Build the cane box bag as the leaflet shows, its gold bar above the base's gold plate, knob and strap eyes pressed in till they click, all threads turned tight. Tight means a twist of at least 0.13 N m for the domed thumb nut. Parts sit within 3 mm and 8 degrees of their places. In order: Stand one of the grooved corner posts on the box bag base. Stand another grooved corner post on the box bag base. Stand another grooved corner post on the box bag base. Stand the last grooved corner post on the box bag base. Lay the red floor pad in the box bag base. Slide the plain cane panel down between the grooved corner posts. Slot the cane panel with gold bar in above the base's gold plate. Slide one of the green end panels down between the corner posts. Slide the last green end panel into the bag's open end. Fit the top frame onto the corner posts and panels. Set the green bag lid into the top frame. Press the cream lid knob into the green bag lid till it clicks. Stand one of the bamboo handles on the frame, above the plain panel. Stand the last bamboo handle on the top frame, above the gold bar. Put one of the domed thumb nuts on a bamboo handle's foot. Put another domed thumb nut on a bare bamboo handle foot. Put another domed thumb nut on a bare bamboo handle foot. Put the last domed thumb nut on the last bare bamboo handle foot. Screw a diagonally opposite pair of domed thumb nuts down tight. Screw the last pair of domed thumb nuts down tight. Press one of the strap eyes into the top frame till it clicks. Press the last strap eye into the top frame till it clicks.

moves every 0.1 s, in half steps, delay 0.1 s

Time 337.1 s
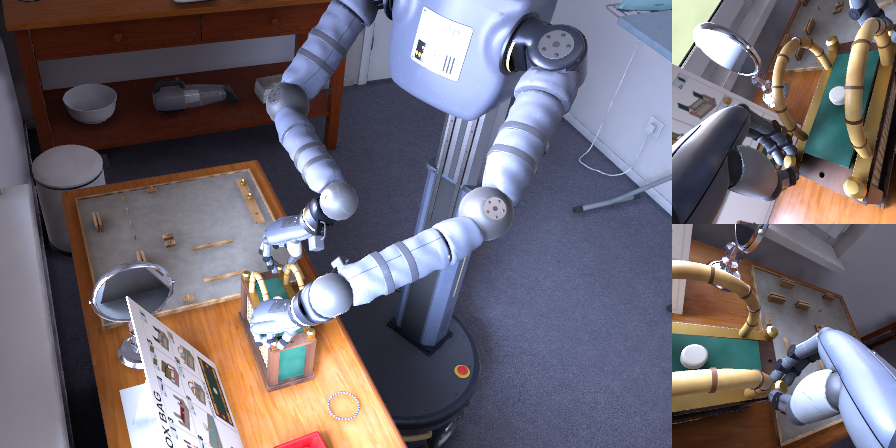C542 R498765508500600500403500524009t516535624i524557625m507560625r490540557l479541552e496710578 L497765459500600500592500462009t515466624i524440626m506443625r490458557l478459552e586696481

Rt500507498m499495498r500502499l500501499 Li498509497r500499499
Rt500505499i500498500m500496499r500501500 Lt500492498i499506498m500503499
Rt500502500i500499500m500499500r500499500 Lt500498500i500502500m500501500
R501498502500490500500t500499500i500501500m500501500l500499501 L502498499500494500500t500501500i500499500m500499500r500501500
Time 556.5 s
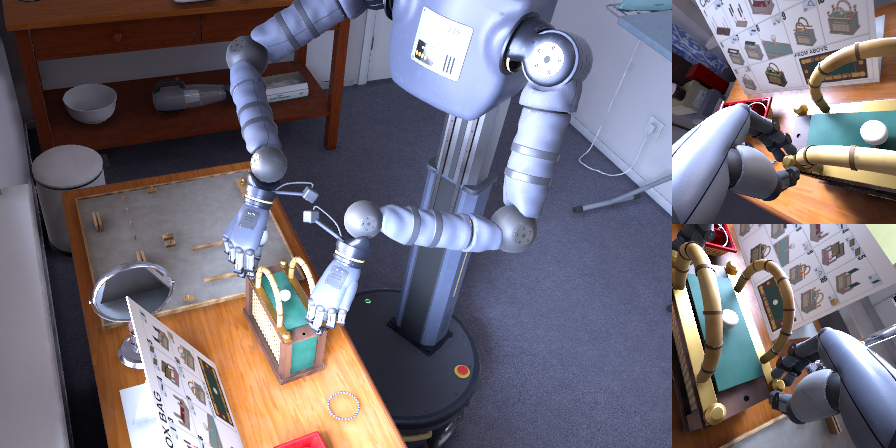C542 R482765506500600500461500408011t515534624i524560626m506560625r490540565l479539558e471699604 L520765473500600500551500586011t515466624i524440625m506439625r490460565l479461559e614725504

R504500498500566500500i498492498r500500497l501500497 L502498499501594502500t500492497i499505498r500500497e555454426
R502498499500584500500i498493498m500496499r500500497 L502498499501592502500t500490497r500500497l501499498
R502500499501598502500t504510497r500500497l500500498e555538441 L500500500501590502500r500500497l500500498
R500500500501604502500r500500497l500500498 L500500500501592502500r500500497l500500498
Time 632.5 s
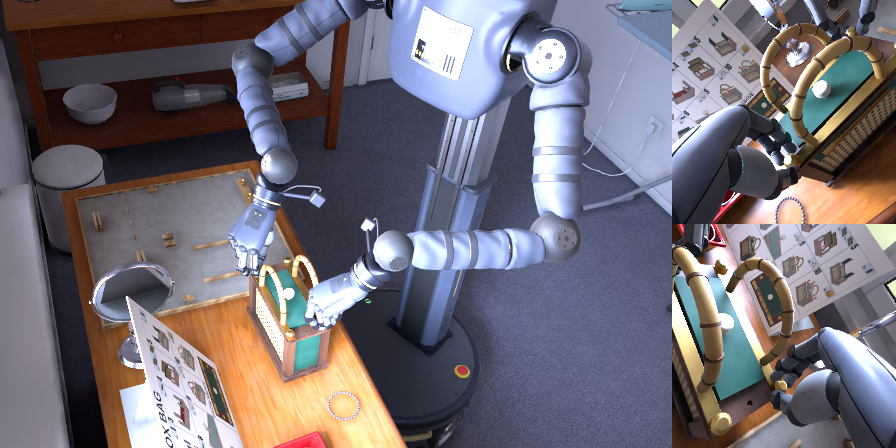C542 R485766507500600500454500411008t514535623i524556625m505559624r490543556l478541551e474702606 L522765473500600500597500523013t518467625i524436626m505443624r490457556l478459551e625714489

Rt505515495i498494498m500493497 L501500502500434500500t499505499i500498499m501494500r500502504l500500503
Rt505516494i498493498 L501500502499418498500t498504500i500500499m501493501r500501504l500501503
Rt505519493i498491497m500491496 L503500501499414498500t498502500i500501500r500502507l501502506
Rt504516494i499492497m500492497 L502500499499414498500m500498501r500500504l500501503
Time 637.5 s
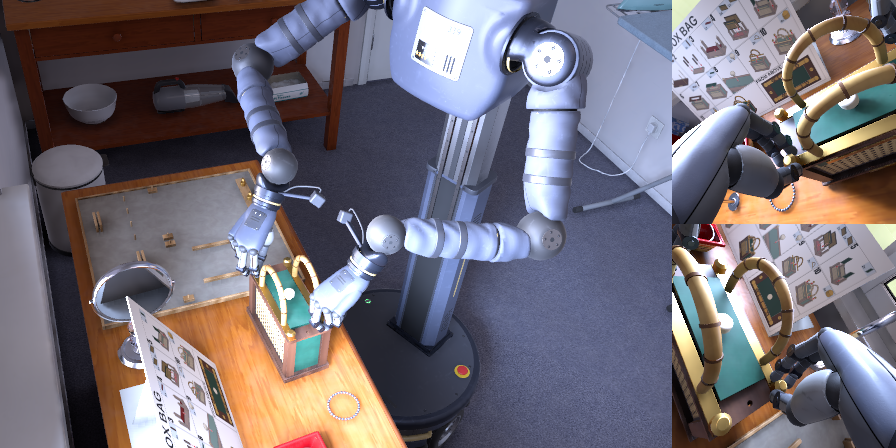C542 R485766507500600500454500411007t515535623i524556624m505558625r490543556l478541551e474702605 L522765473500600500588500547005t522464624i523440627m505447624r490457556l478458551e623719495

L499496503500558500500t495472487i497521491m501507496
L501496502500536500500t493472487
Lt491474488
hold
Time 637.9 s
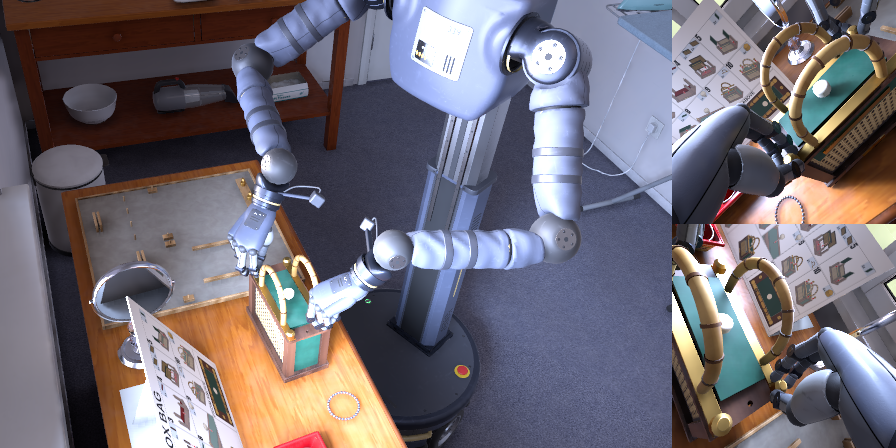C542 R485766507500600500453500412007t514535623i524556624m505558625r490543556l478541551e474702606 L522765473500600500598500522003t525462624i524440627m505448624r490457556l478458551e625715489

Lt488475488i495522491m500505497
Lt490476488i496521491
Lt495488496i499511497m500502499
Lt501500500i502502500m500499500
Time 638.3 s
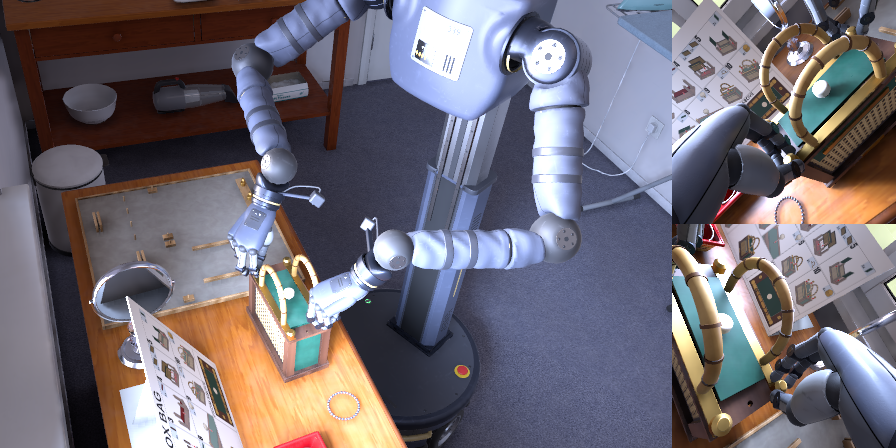C542 R485766507500600500453500411007t514536623i524556624m505558625r490543556l478541551e474702606 L522765473500600500598500522003t525462623i525440627m505448624r490457556l478458551e625715489

L499498503t500502500i499498500m500498500
Lt500503500i500498499m501497500
L499500503500478500500t499503500i500497499m501495500
L500500504500446500500t496506500i500494499m501490501r500501502l500501502
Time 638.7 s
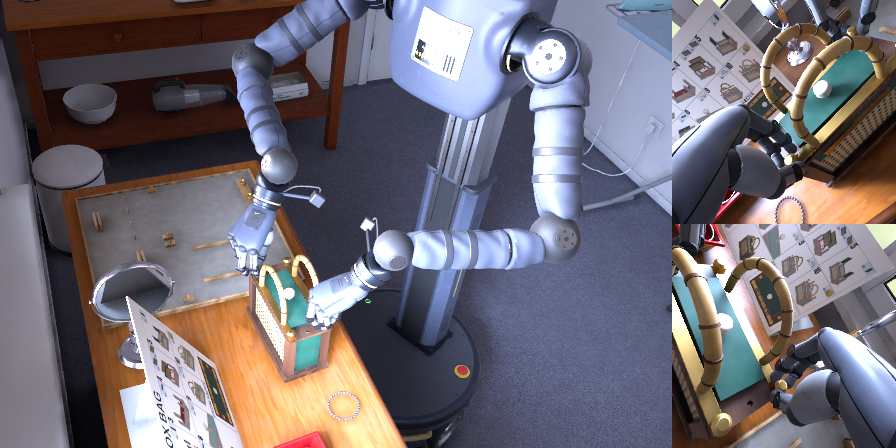C542 R485766507500600500453500411007t514535623i524556624m505558625r490543556l478541551e474702606 L522765473500600500596500527011t526466624i524437626m506444624r490457556l478458551e625716490

L502502504499424498500t492507500i500497499m501489501r500503504l501502503
L503502501499416498500t492504500m501490501r500503505l501502506
L502502499500414500500i499501500m500497501r500501506l500500504
L502502499500412500500t497499500i499501500m500501500l500500503e443530561
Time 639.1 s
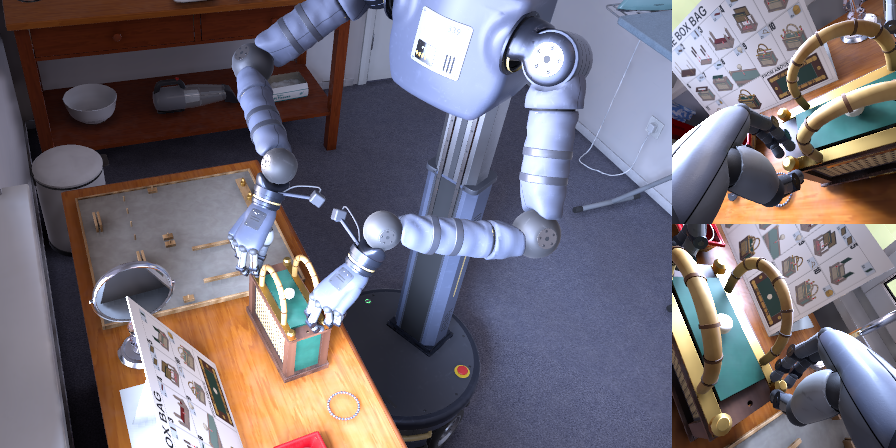C542 R485766507500600500453500411007t514536623i524556624m505558625r490543556l478541551e474702605 L521765474499600501565500576023t517472624i524434625m507433625r490460562l478460556e618725504

L504502498499434498500i500501500m500502500r500499503l500500502
L504500498497468499500r500500502
Lt499500500i500501500r500500502l500500501
L504500498499498498500
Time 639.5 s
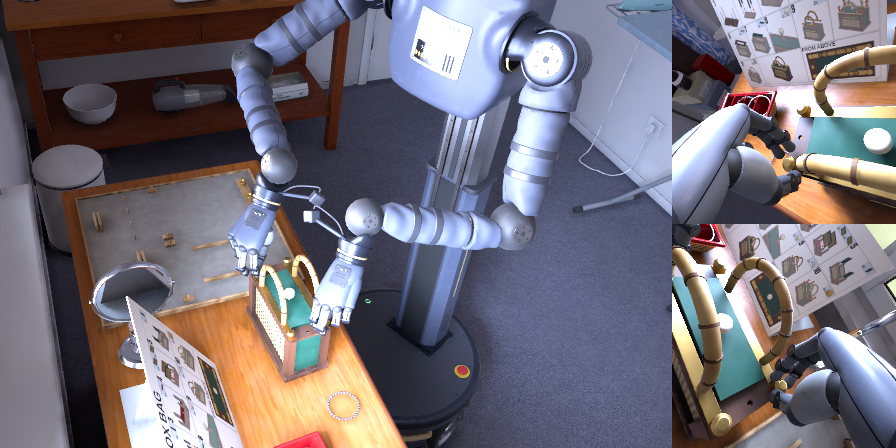C542 R485766507500600500454500411007t514536623i524556624m505558625r490543556l478541551e474702605 L522765474499600500540500592021t516471624i524435625m506435625r490460565l478460558e612727509

L502500499l501500501
hold
Rt507523490i497489496m501489494 Ll501501501
hold
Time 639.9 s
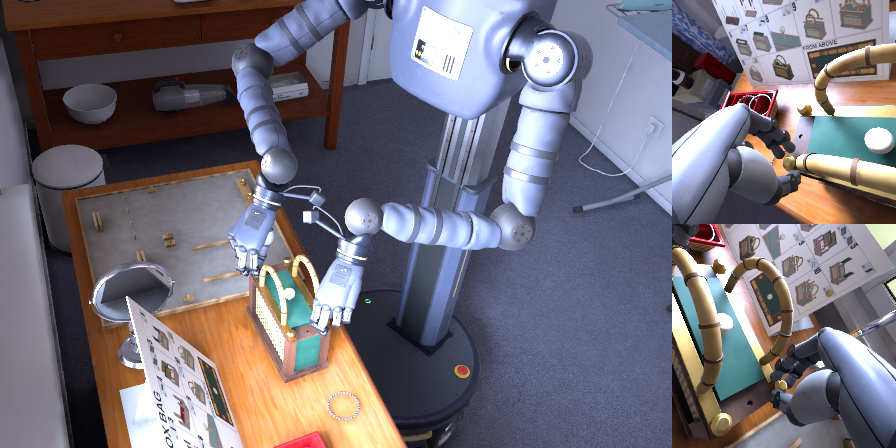C542 R485766507500600500453500411007t515536623i524557625m506559625r490543556l478541551e474702605 L522765474500600500540500592021t515471624i524435626m507435625r490460566l479461560e612727509

hold
L502502499
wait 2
Li500501500
Lt500496500i500505500m500504500
Li500505500
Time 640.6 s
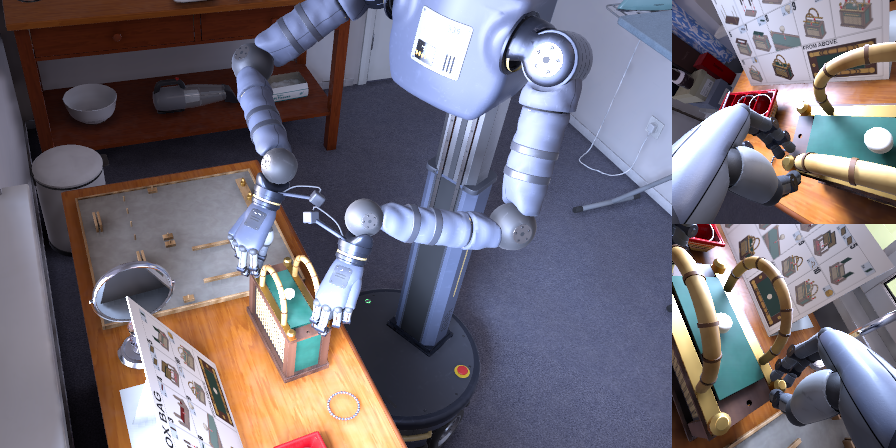C542 R485766507500600500453500411007t516536623i524557625m506559625r490543556l478541551e474702605 L522766474500600500540500592020t515471624i524436626m507435625r490460566l479461560e612727509

Li500506500m500505500
Lt500497500i500506500m500505500
Lt500501500i500501499m500505500
Lm500505500
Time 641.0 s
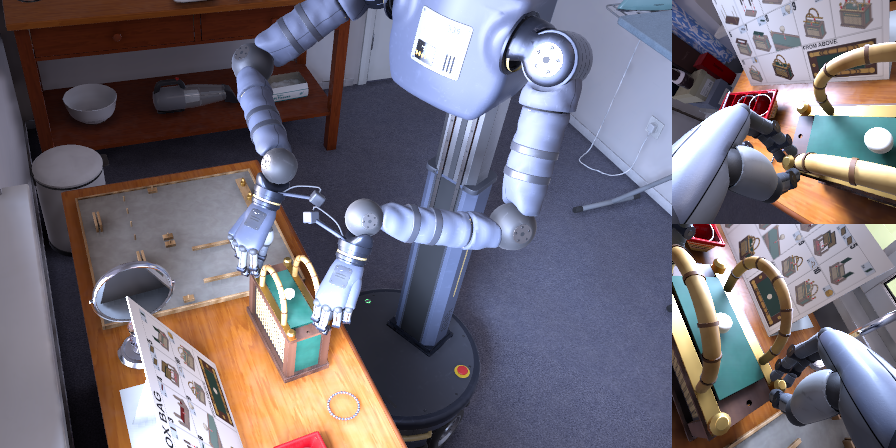C542 R485766507500600500453500411007t516536623i524557625m506559625r490543556l478541551e474702605 L522766474500600500540500592012t515468624i524441626m507441625r490460566l479461560e612727509

Lt500493498i499506498m500502498r500500499l500500499
L501500502t501484495i498511497m499506496r500500497l500500498
Lt502480494i498512497m499508496l501500497
Lt502483495r500500497
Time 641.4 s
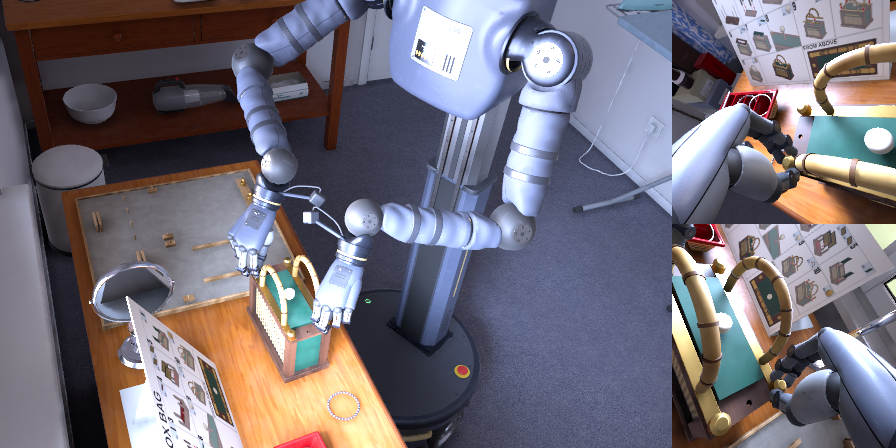C542 R485766507500600500453500411007t516536623i524557625m506559625r490543556l478541551e474702605 L522766474500600500540500592009t515466624i524443625m506442625r490460564l479461558e612727509

Lr500500497l501500497
Lr500500497
Lr500500497l500500498
Lr500500497l500500498
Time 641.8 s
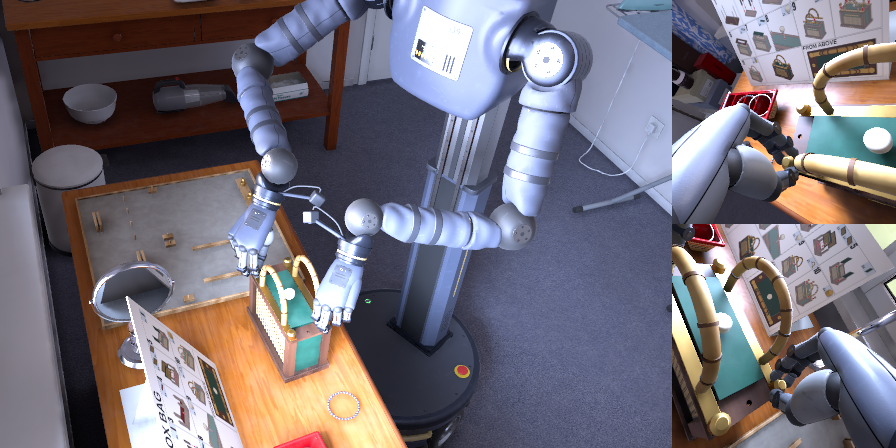C542 R485766507500600500453500411007t516536623i524557625m506559625r490543556l478541551e474702605 L522766474500600500540500592008t515466624i524444626m506442625r490460561l479461555e612727509

hold
L503500501500516500500r500499498l500499498
L503498501500542500500
L503498501500558500500
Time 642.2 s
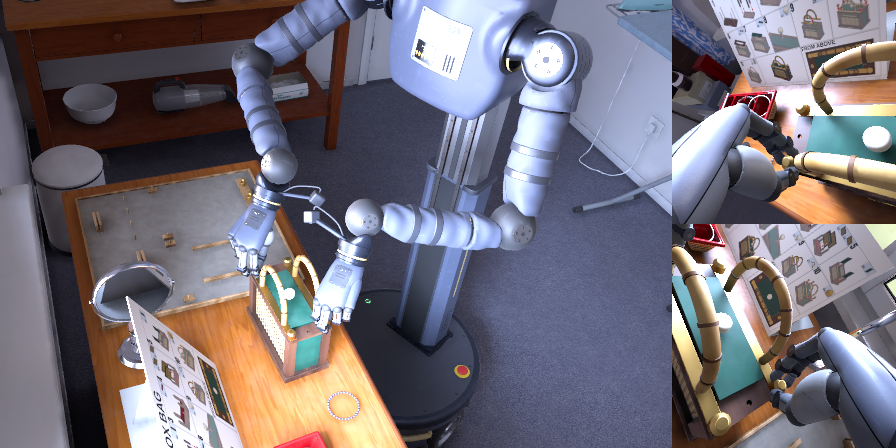C542 R485766507500600500454500411007t516536623i524557625m506559625r490543556l478541551e474702605 L522766474500600500548500588008t515466624i524443626m506442625r490460558l479460552e615726506

L503498501500562500500t502482493i497512495m500508496r499499498l500499499
L501498502503562501500t500480492i497514494m500508496
L501498502503562501500t498478491i496516493m500508495r500499499l500499499
L499498503501562502500i496517493m500508496r500498499
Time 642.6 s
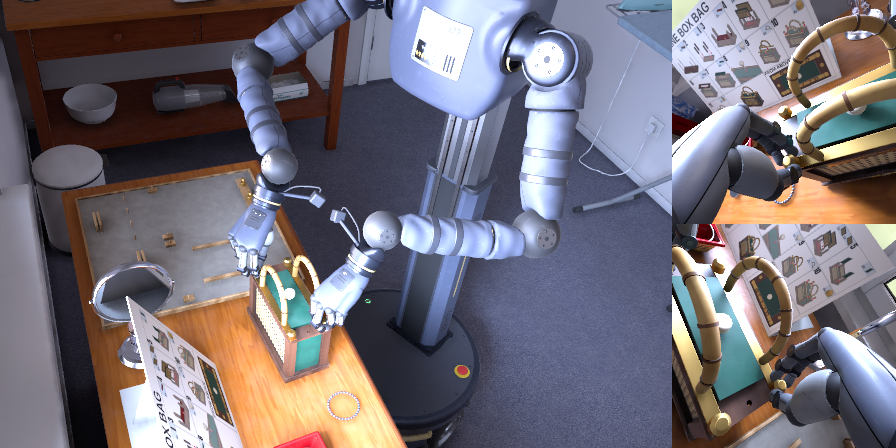C542 R485766507500600500453500411007t516535623i524557625m506559625r490543556l478541551e474702605 L522766474500600500582500557007t521465624i525442626m506445624r490459556l478459551e623720496

L499498503501562502500t494479491m500506497l500499500
L499496503501546502500t492479491
L499496503500522500500
Lt490481492i496516493m500503498
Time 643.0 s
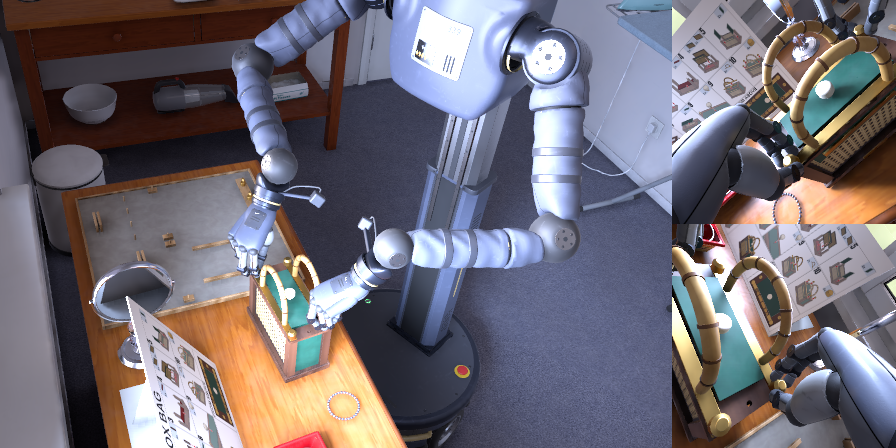C542 R485766507500600500453500411007t516535623i524557625m506559624r490543556l478541551e474702606 L522766474500600500597500523006t522465624i525442626m505446624r490457556l478458551e625715489

Lt490479491i495517492m500504497
Lt493480492i496517493m500504498
Lt495490497i498508498m500502499
Lt501500500i501500500m501500500
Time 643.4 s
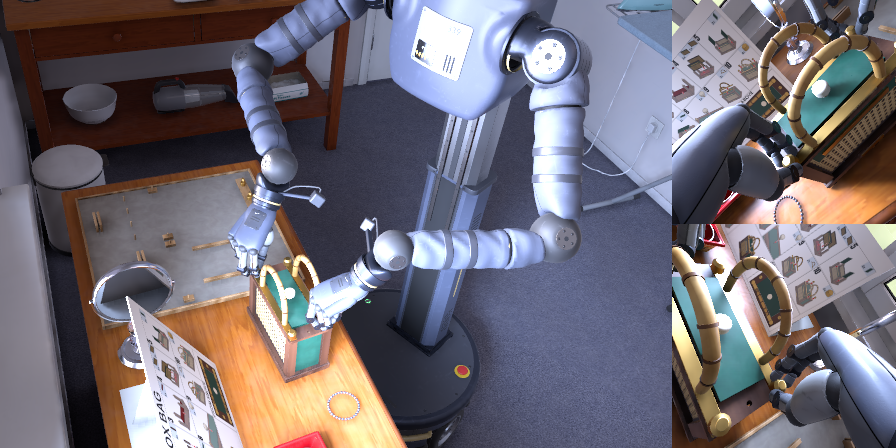C542 R485766507500600500453500411007t516535623i524557625m506559624r490543556l478541551e474702605 L522766474500600500598500522006t521465624i525442626m505446624r490457556l478458551e625715489

Lt501502500i500498500m500499500
Lt500503500i500497500m500497500
L499498503500478500500t499503500i500496500m500496500
L501498502500444500500t497505500i500493500m501492500r500502502l500501502
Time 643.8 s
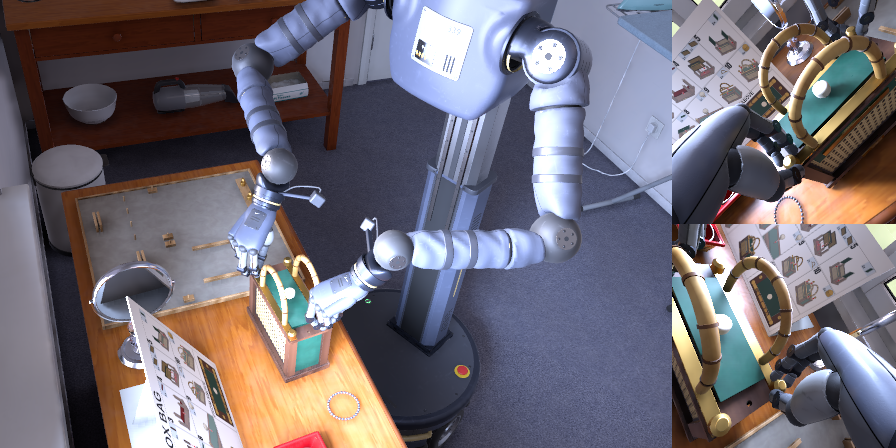C542 R485766507500600500453500411007t516535623i524557625m506559624r490543556l478541551e474702605 L522765474500600500597500524012t522468624i525439626m505443624r490457556l478458551e625716490

L503500501500422500500t495504500i499494499m501492500r500501504
L502500499500416500500t495501500i499498499m501495501r500503504l501502505
L502500499499414498500i499501500r500501505l501501503e452538562
L501500497499414498500t498499500r500500504
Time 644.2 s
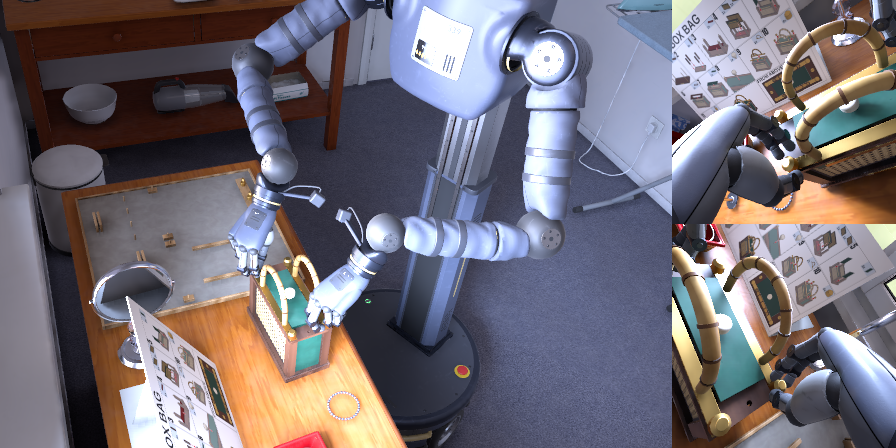C542 R485766507500600500453500411007t516535623i524557625m506559625r490543556l478541551e474702605 L522765474499600501570500571022t517472624i524434625m506435625r490460560l478460555e618725503

L502500499499436498500r500500504l501501503
L504500498497468499500r500500502
Rt505522491 Lr500500502
Lr500500502l500500502
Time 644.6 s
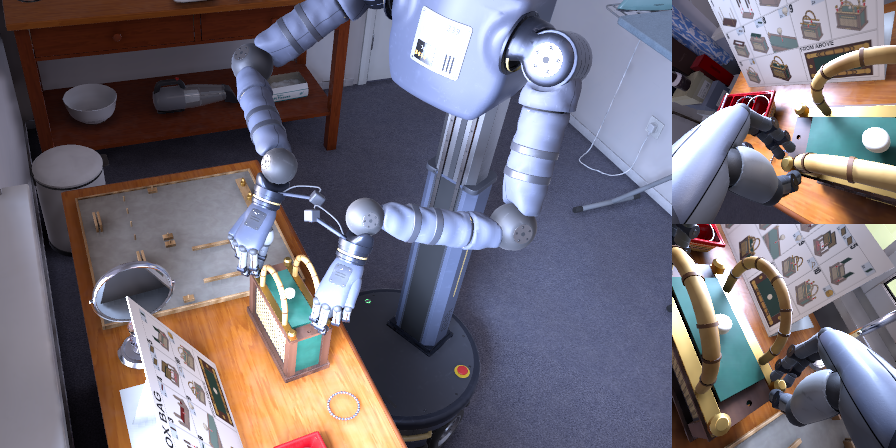C542 R485766507500600500454500411007t516535623i524557625m506559625r490543556l478541551e474702605 L522765474500600500540500592021t516471624i524435626m506435625r490460564l479461558e612727509

hold
hold
hold
L503500501
hold
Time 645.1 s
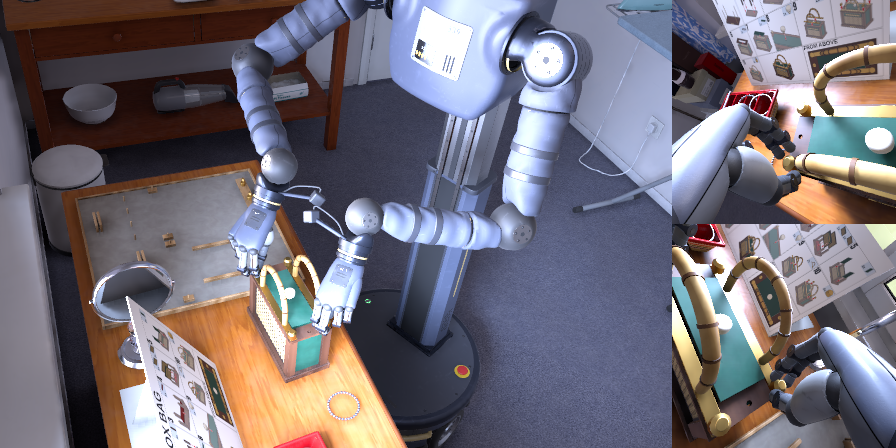C542 R485766507500600500454500411008t516535623i524557625m506559625r490543556l478541551e474702605 L522765474500600500540500592021t516471624i524435626m506435625r490460566l479461560e612727509

hold
hold
Lt499496500i500506500m500505500
hold
Lt500496500i500506499m500505500
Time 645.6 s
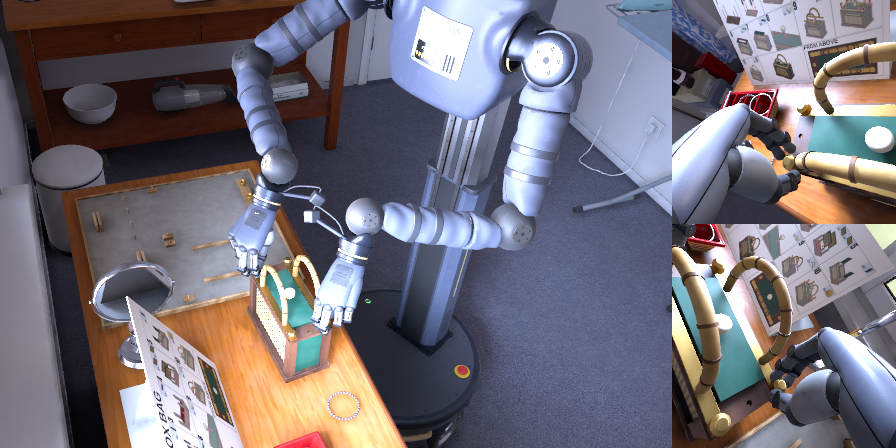C542 R485766507500600500453500411008t516535623i524557625m506559625r490543556l478541551e474702605 L522765474500600500540500592014t515468624i524439626m506439625r490460566l479461560e612727509

Lt500496500i500505499m500505500
Lt500501500i500502500m500501500
Lt501490497i499506498m500505497r500500498l500500499
Lt502479492i497511496m499509495r500500497l500500497
Lt503471488i497515494m499513493r500500497l501500497
Lt503473488r500500497l501499497
L500498500t504473488i497516493r500500497
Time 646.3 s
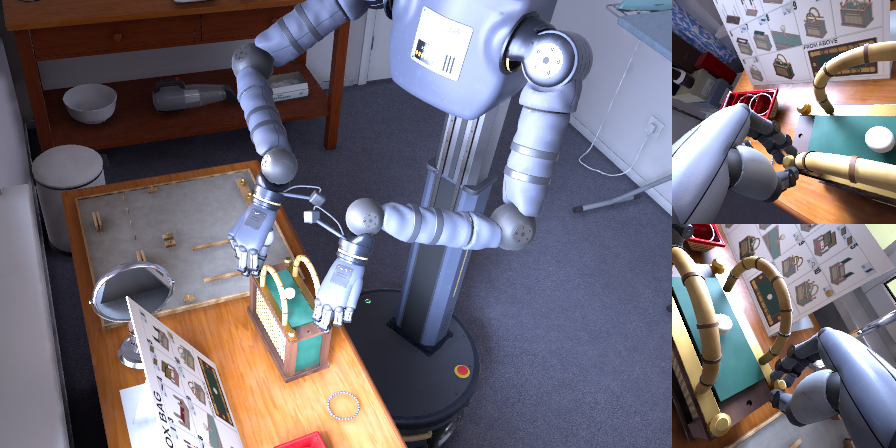C542 R485766507500600500454500411008t516535623i524557625m506559625r490543556l478541551e474702605 L522766474500600500540500592008t514465624i524442626m506442624r490460563l479461557e612727509

Lt504481493i497512495m500509496r500500497l500500498
Lt504482494i497512496r500500497l500500498
Lm500508497l500499498
Lt503481493i498512496r500499497l500499498
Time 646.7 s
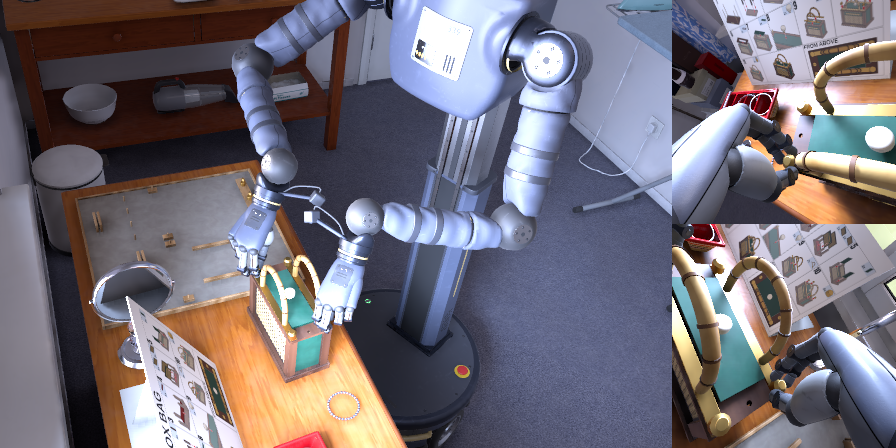C542 R485766507500600500453500411008t516535623i524557625m506559625r490543556l478541551e474702605 L522765474500600500539500592009t514466624i524441626m506442625r490460560l479460554e612727509

hold
L499498503l500499498
Lt504479492i497512495m499509496r499499499
Lt504477491i497514495m499510495
Lt504474489i497515494m499512494r500499499
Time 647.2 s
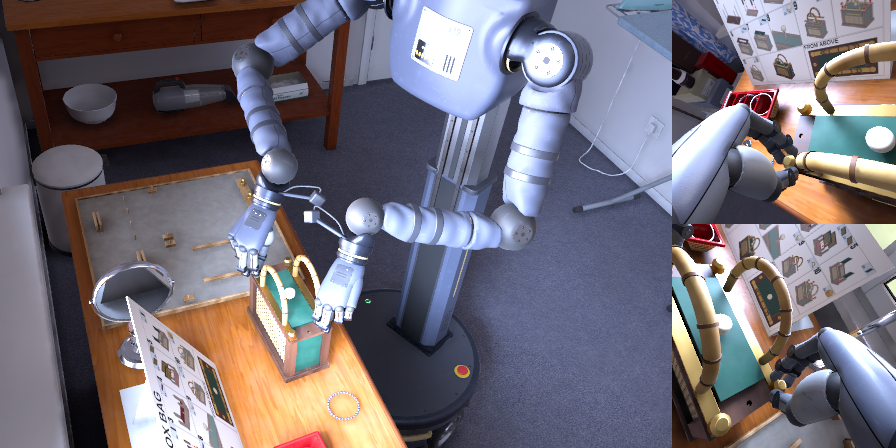C542 R485766507500600500453500411008t516535623i524557625m506559624r490543556l478541551e474702605 L522765474500600500539500592008t514465624i525442626m506442625r490458557l478458551e612727509

Lt505473488i496516493r500499499
L498498501502504499500
L500498500502526499500
L500498500500548500500
L501498502501560502500t504476490i498515494m500510495
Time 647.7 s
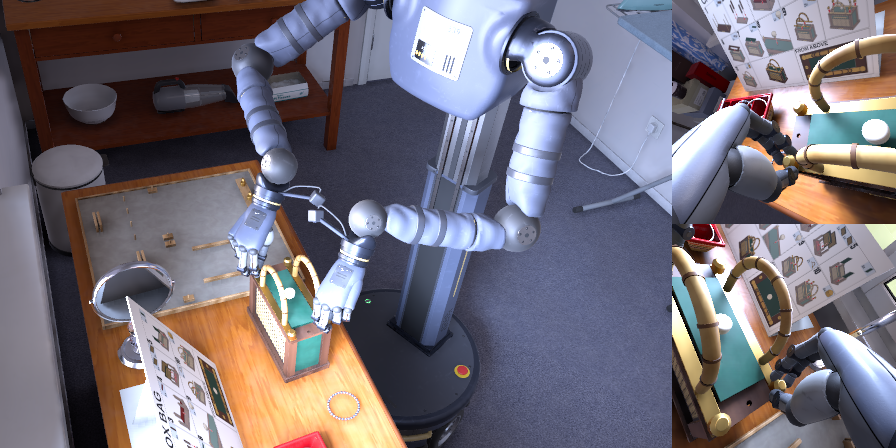C542 R485766507500600500453500411008t516535623i524557625m506559624r490543556l478541551e474702605 L522766474501600500556500583008t516465624i523441626m505443625r490457556l478458551e616726506

L501496502501562502500t502482493i499513495m501506497r500499499
L499496503501562502500t500482493i499514495e536466446
L499496503501562502500
L499496503503562501500t497480492i497514495m500506497
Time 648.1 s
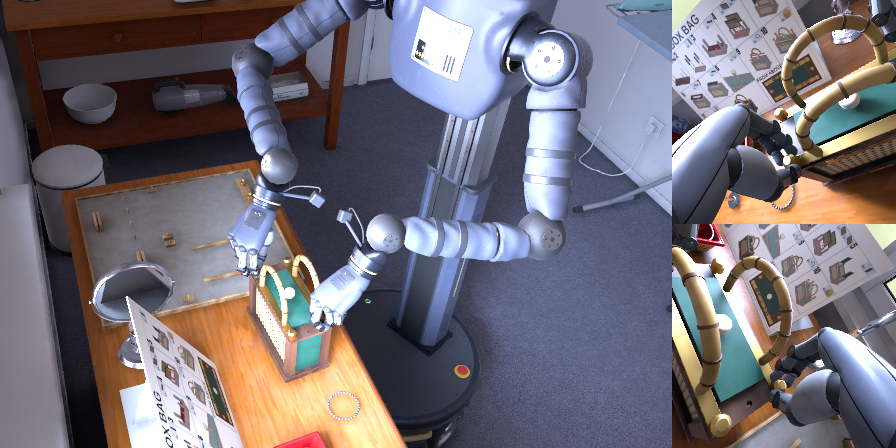C542 R484766507499600500453500412007t515535623i524557625m506559624r490543556l478541551e474702606 L522766474500600500587500549007t520465623i525441626m506445624r490457556l478458551e624719495

L499496503502558499500t496477491i496515494m500506497
L499496503501536502500t495475489i496517493m500506496
L499496503501514502500t493475489i497518493
Lt492475489i497519492m500505497
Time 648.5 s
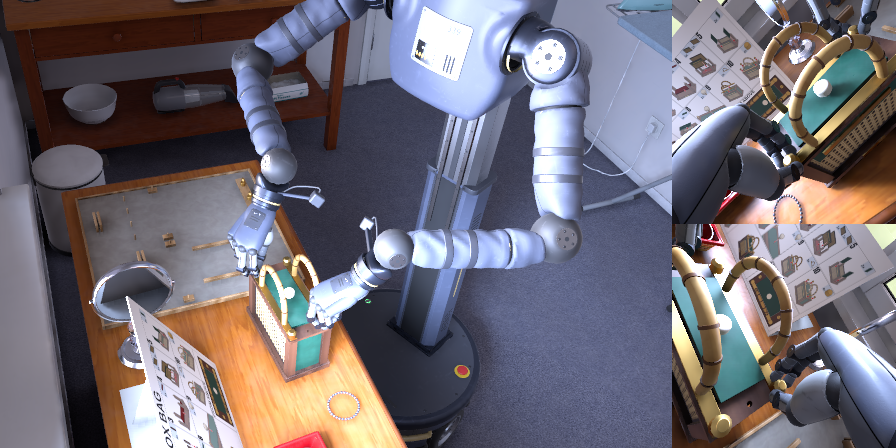C542 R484766507500600500453500412007t515535623i524557625m506559624r490543556l478541551e474702606 L522766474500600500597500523005t523464623i523440626m506447623r490457556l478458551e625714489

Lt491476489i497519492
Ri497490496m499488494 L499496503t494482493i498514495m500504498
Lt497494498i500505498m500501499
Lt500501500i500499500m500499500
Lt500502500i500498500m500497500
L499496503500494500500t499503500i500497500m500496500
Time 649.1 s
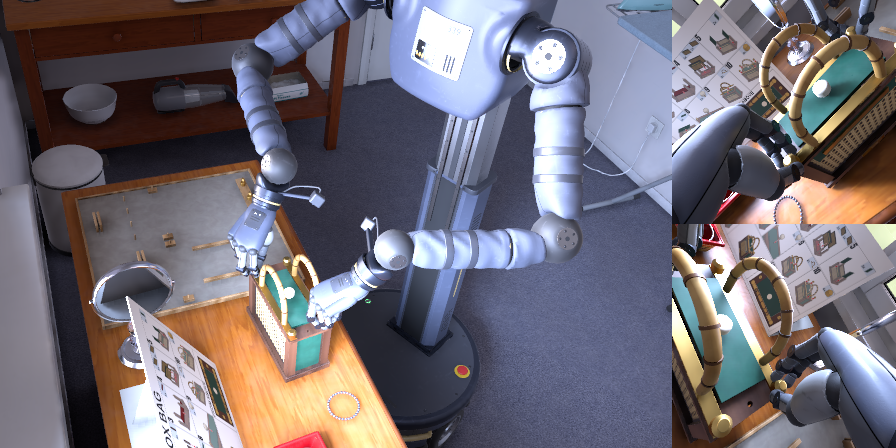C542 R485766507500600500453500411007t515535623i524557625m506559624r490543556l478541551e474702606 L522765474500600500597500522008t523466624i523439626m505446624r490457556l478458551e625714488

L501498502500464500500t499503500i500496500m500496500
L503500501501432497500t496504500m501492501r500502504l500500503
L503500501501418497500t494504500m501492501l500501503
L502500499499416498500t494501501r500502507l501502506
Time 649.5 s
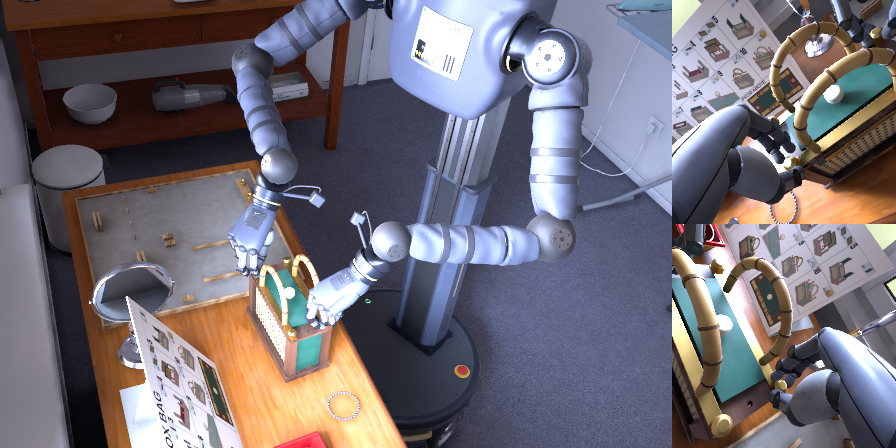C542 R485766507500600500454500411007t515535623i524557625m506559624r490543556l478541551e474702605 L522765475500600501585500552019t520470624i523435626m506438625r490458558l478459553e622721497

L504502498497414499500i500500499m500498500r500500504l500501503
L504502498497420499500r500500504l500500503
L502502499499448498500t499500500l500500502
L504500498r500500502
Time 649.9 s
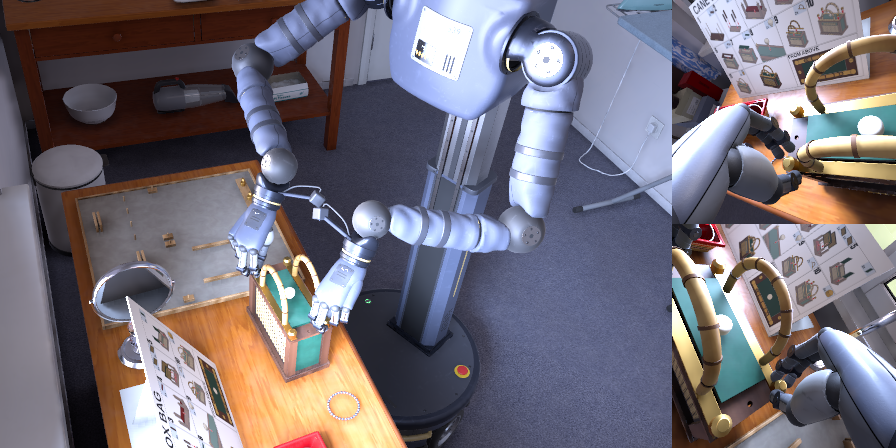C542 R485766507500600500454500411007t515535623i524557625m506559625r490543556l478541551e474702605 L522765475499600501543500590021t516471625i523435625m506435625r490459564l478460557e612727509

hold
Lr500501501l501500501
Lr500501501
Ll500501501
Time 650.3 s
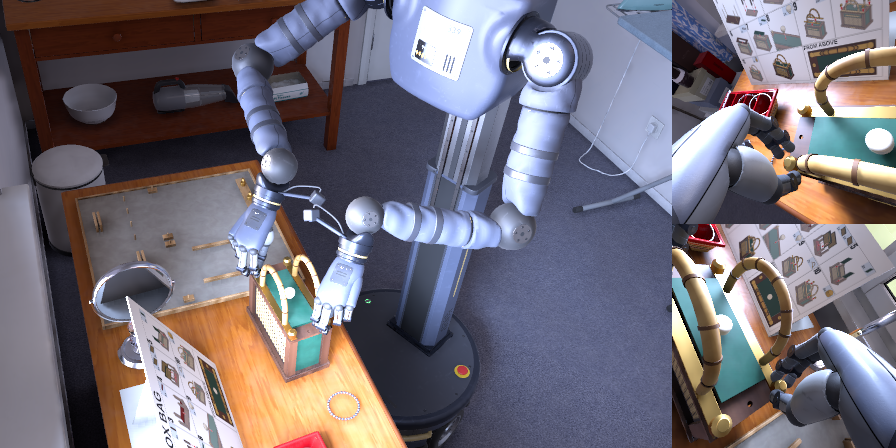C542 R485766507500600500454500411007t515535623i524557625m506559624r490543556l478541551e474702605 L522765475500600501539500592021t515471625i523435625m506435625r490460566l479460559e612727509

L502502499
hold
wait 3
L501500502500498500500
hold
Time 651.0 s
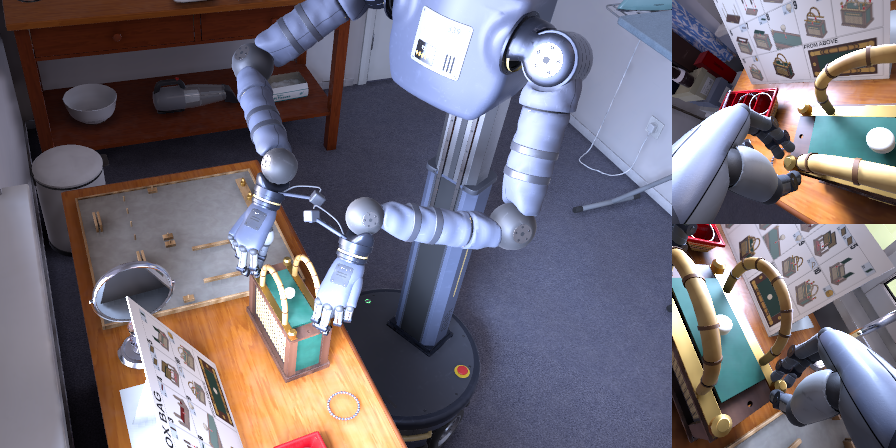C542 R485766507500600500454500411008t515535623i524557625m506559624r490543556l478541551e474702605 L522765474500600500539500592021t515471625i523435625m506435625r490460566l478461560e612727510

hold
L502500499
hold
Lt500495500i500503501m500503501
Lt500494500m500504501
Lt500494500i500505500m500505500
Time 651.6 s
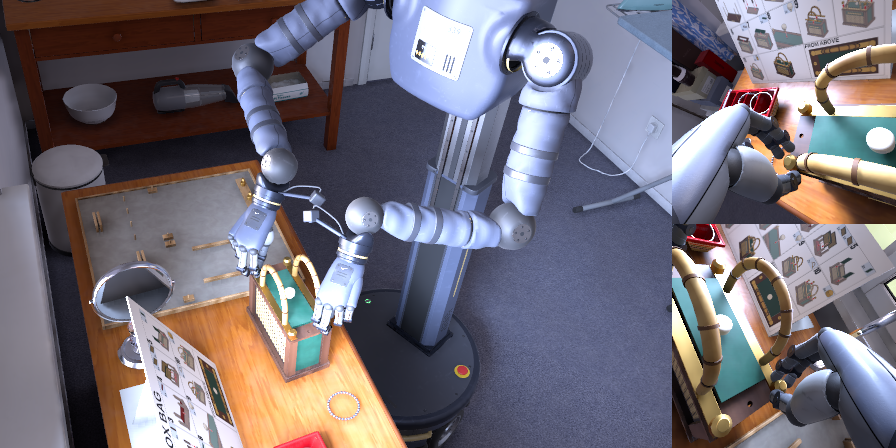C542 R485766507500600500454500411007t515535623i524557625m506559624r490543556l478541551e474702605 L522765475500600500538500592018t515469625i523436626m506436625r490460566l478461560e612727510

Lt500499500i500507500m500506500
Li500507500m500506500
Lt500497499i500503499m500501499
Lt501486496i499505497m500503497r500500499l501500499
